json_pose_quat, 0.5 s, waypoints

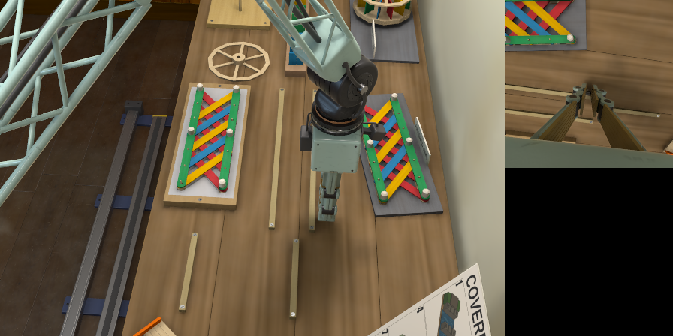R 627 494 48, 0 0 -100, 0 -100 0, 13. Camera 554 -377 1079, -6 68 -73, 100 8 0
{"arm": {"position": [0.627, 0.494, 0.048], "rotation": [0.002, -1.000, 0.000, -0.002], "gripper": 0.013}}

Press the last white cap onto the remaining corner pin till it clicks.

{"arm": {"position": [0.542, 0.510, 0.095], "rotation": [0.001, -1.000, -0.001, -0.001], "gripper": 0.000}}
